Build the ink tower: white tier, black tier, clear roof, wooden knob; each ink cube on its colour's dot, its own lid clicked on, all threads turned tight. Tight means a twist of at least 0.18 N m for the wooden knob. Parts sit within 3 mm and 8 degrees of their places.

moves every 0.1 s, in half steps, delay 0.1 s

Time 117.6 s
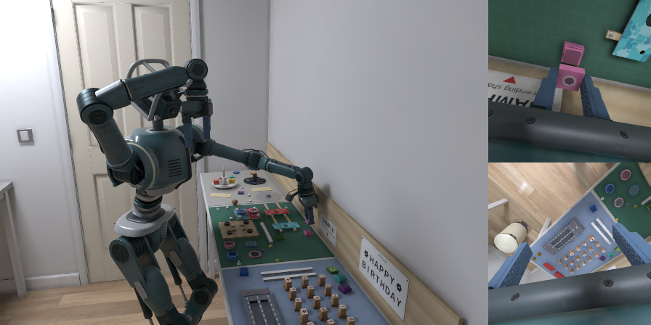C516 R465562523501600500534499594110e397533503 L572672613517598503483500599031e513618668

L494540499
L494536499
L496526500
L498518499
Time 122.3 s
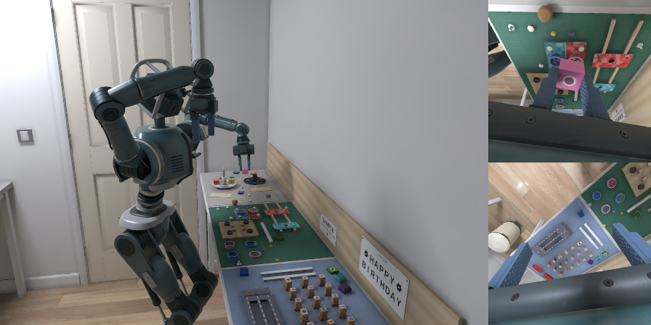C516 R469562541501600500529499596110e401533515 L501640703506592460600492498031e429578750

L500500500 B485534518
B484535520
B484536521
B483537521
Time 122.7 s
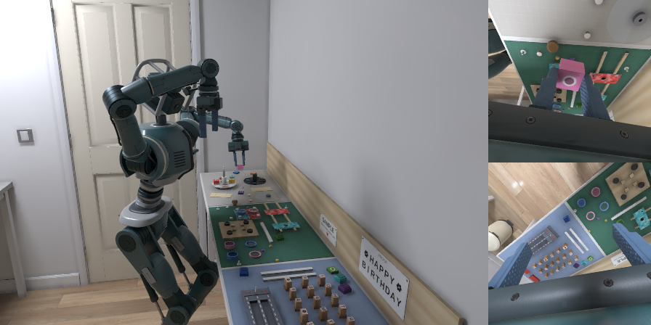C516 R471562561501600500523499597110e405533531 L494640724509592461600492504031e420578767

B483538520
B483537520
B484536520
B484534519
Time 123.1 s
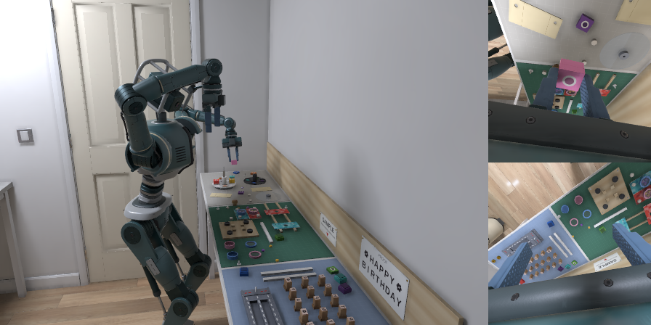C516 R472562583501600500517500599110e408533549 L484640747511592461599492510031e408578785

B485532518
B486530517
B488528516
B490525514
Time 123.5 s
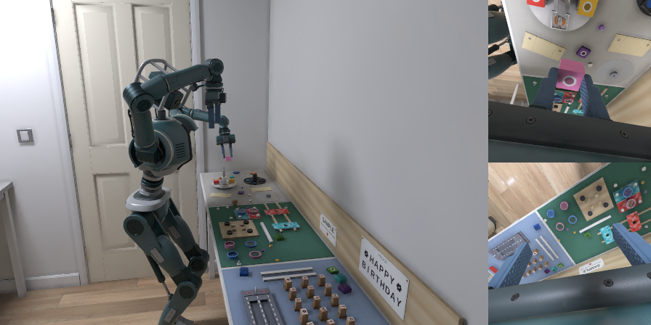C516 R472562603501600500511500599110e410533568 L474640769513592462598492516031e394578803

B491521511
B492517509
B494513507
B496509505
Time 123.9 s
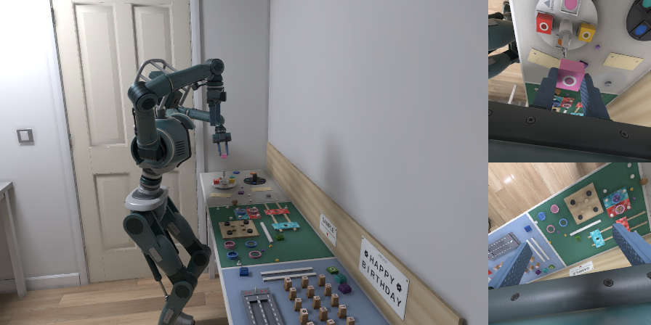C516 R472562613501600500508500600110e411533575 L469640778514592462598492519031e389578810

hold
hold
hold
hold
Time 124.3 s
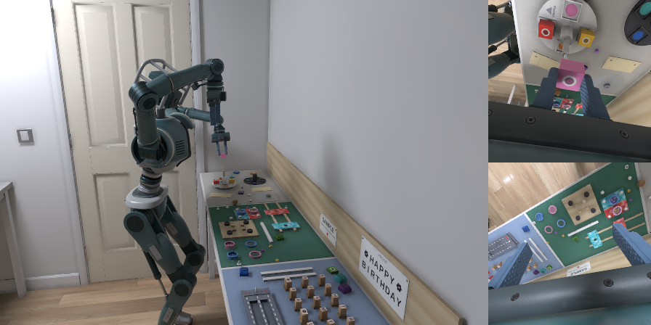C516 R471562615501600501508499600110e411533578 L468640780515592463598492519031e387578812

hold
hold
hold
L500506500502500501500
L499532502507500503500
